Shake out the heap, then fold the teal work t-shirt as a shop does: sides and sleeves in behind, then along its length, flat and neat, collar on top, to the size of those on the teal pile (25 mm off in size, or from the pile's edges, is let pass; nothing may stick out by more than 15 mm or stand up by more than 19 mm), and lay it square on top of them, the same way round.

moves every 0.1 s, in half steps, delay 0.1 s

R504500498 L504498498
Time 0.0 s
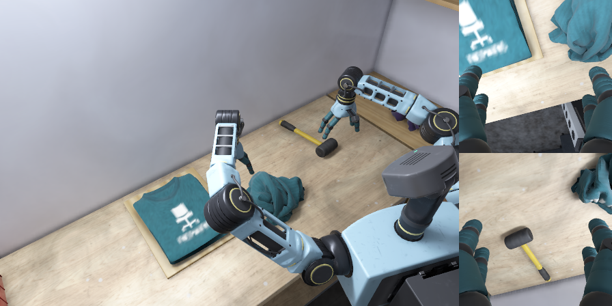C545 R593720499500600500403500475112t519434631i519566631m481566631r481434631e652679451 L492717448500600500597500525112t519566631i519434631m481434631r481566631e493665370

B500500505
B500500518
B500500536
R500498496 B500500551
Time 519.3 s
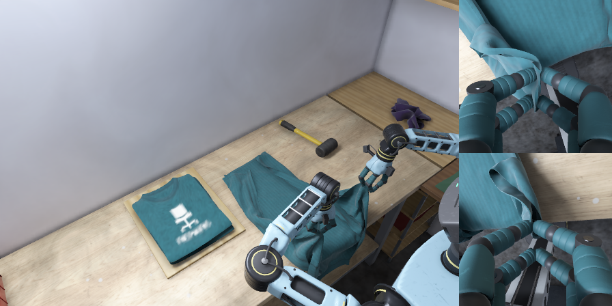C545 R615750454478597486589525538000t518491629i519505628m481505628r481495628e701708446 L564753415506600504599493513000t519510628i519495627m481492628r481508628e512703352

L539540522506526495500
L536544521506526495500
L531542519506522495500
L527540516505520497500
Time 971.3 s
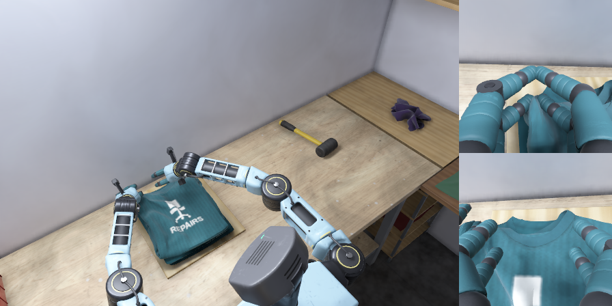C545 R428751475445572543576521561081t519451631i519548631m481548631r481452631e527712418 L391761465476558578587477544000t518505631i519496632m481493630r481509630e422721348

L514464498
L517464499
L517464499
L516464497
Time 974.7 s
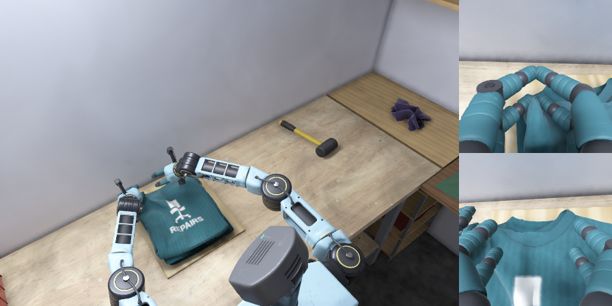C545 R428751475445572543576521561081t519451631i519548631m481548631r481452631e527712418 L392764465474560576587479546000t518505631i519496632m481493630r481509630e423721348

L520508471496500500500
L521506473495500498500
L521506473495500498500
L520506476494500496500
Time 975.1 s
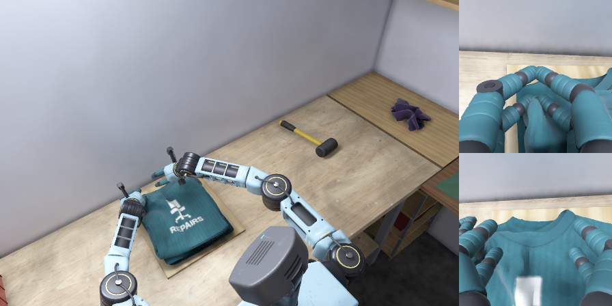C545 R428751475445572543576521561081t519451631i519548631m481548631r481452631e527712418 L395766461474561575586480546000t518505631i519496632m481493630r481509630e419718344

L520504476495500498500
L519504478495500498500
L518504481495500498500
L515502484
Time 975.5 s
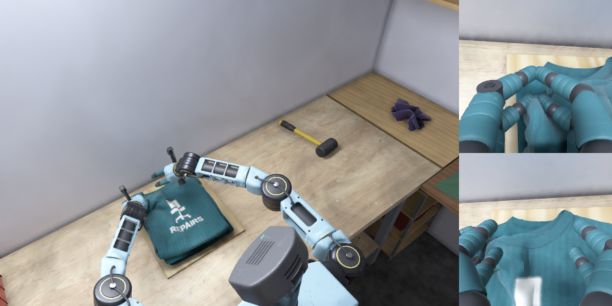C545 R428751475445572543576521561081t519451631i519548631m481548631r481452631e527712418 L397767457475564573586480547000t518505631i519496632m481493630r481509630e416717341

L510500489
L509498491e501496502
Le503494503
L505498496
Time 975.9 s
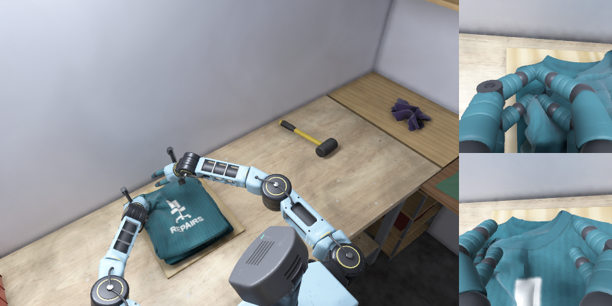C545 R428751475445572543576521561081t519451631i519548631m481548631r481452631e527712418 L399767455475565572586480547000t518505631i519496632m481493630r481509630e415716340

hold
hold
hold
L505498496498500501500
L507498492496500502500
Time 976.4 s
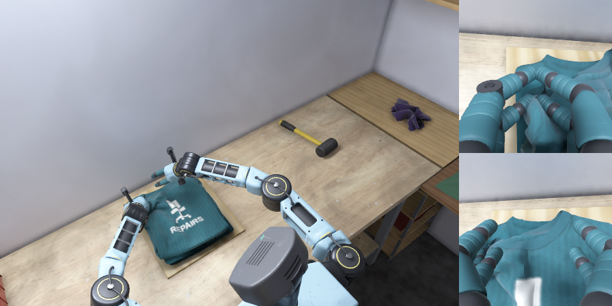C545 R428751475445572543576521561081t519451631i519548631m481548631r481452631e527712418 L399767455476565572586480547000t518505631i519496632m481493630r481509630e416715340

L511500486495498504500
L514500483494496507500
L512500483
L509498487495498504500
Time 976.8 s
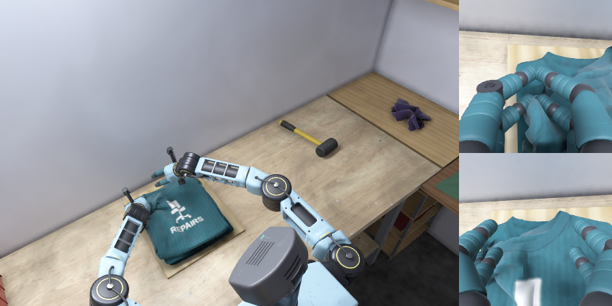C545 R428751475445572543576521561081t519451631i519548631m481548631r481452631e527712418 L400768454474566570586483548000t518505631i519496632m481493630r481509630e415714340

hold
hold
hold
hold
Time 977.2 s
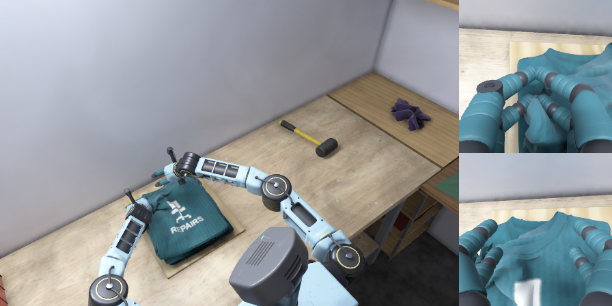C545 R428751475445572543576521561081t519451631i519548631m481548631r481452631e527712418 L401768452472567568586486549000t518505631i519496632m481493630r481509630e415713339

R505500497i500501500m500501500r500499500
R509498500t500498500i500503500m500503500r500497500 Lt500478487i500532477m500527483r500473483
R514498502 Lt500484491i500524484m500521488r500479488
R519498507t500496500i500504500m500504500r500496500 L503500497t500497497i500506494m500506497r500492497
R521498508498500501500 Lt500508500i500492499m500494501r500504501
R522498510t500496500i500504500m500504500r500496500 L502498495
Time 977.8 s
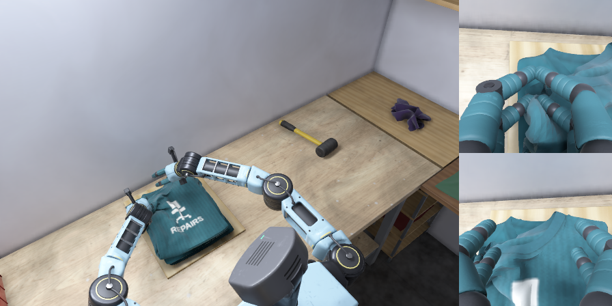C545 R429751476445572543576521561086t519449631i519551631m481551631r481449631e529712419 L401768452472567568586486549000t518506631i519495632m481492630r481509630e415713340

R522496510 L500498496t500510500i500489500m500490501r500509501
R522496510500498500500t500496500i500504500m500504500r500496500 Lt500506501r500508501
R522496510 L500498496t500507500i500492500m500493500r500511500
R521498508r500497500 Lt500505500i500494500m500495500r500510500
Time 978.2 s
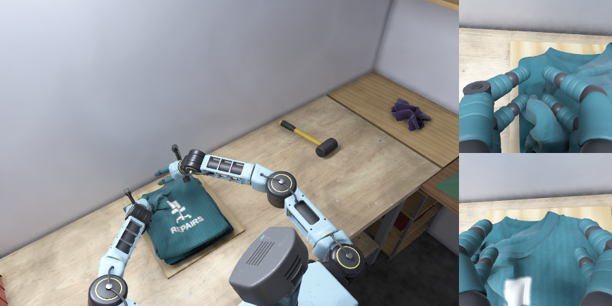C545 R432751478445572543576522561094t519445631i519555631m481555631r481445631e532712421 L401768452472567568586486549014t518516631i519485631m481484631r481516631e415713339

R519498507 Lt500504500m500497500r500508500
R512498503i500501500m500501500
hold
Lr500501500
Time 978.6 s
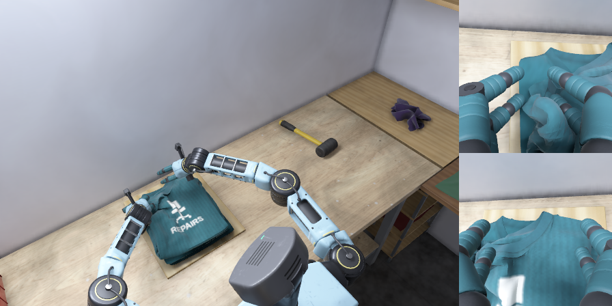C545 R435750480445572543576522561098t519443631i519557631m481557631r481443631e534711422 L401768452472567568586486549024t518520631i519480631m481479631r481525631e415713339

Lr500499500
hold
Lr500498500
Lr500497500
L501496497t500501500i500499500m500499500r500498500
L500492496
L498486496t500504500i500496500m500496500r500503501
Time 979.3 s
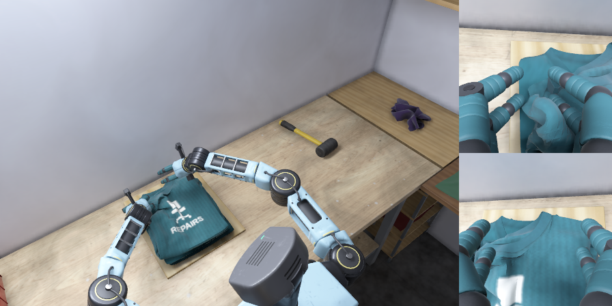C545 R435750480445572542576522561098t519443631i519557631m481557631r481442631e534711422 L401767452472567568586486549026t518521631i519479631m481479631r481522631e415713339

L498478496
L498472496503498501500t500506500i500494500m500494500r500506500
L499470498r500504500
L498470501t500505500i500495500m500495500r500505499
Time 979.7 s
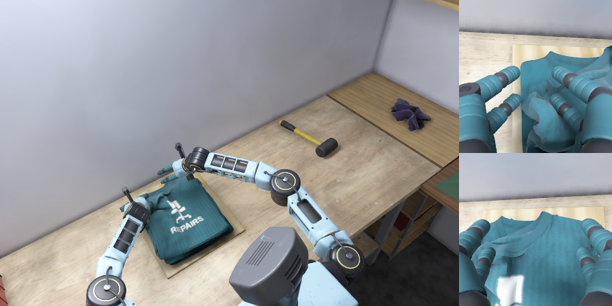C545 R435750480445572542576522561098t519443631i519557631m481557631r481442631e534711422 L400764452471567569585485550035t518526631i519475631m481474631r481526631e415711338

L497474503501500502500
L499476507502500504500t500504500i500496500m500496500r500504500
L501480511500498504500
L499480518501498506500t500503500i500496500m500496500r500503500
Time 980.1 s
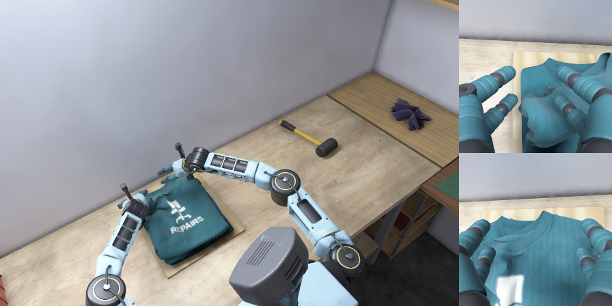C545 R435750480445572542576522561098t519443631i519557631m481557631r481442631e534711422 L399760453470566569585486550044t518531631i519470631m481470631r481531631e415710338

L499482522t500502500
L499484527501498506500t500503500i500496500m500496500r500504500
L498488529t500503500
L500490529503498505500i500497500m500497500r500503500
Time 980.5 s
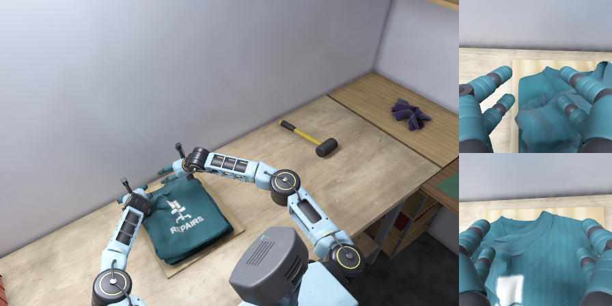C545 R435750480445572543576522561098t519443631i519557631m481557631r481442631e534711422 L399757457468565569585489551051t518534631i519467631m481466631r481534631e418710342

L500492524
L500494515t500501500
hold
L502498499
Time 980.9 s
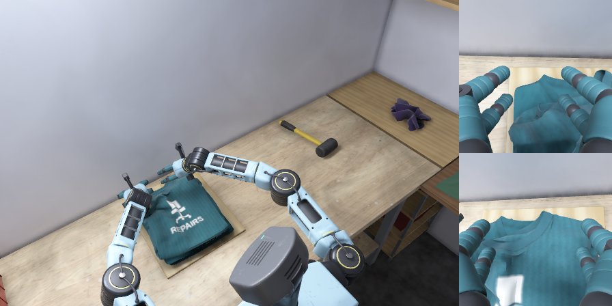C545 R435750480445572542576522561098t519443631i519557631m481557631r481442631e534711422 L398756461466564569585490551055t518536631i519465631m481464631r481536631e422711346

L503498497
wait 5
L500498496
hold
hold
hold
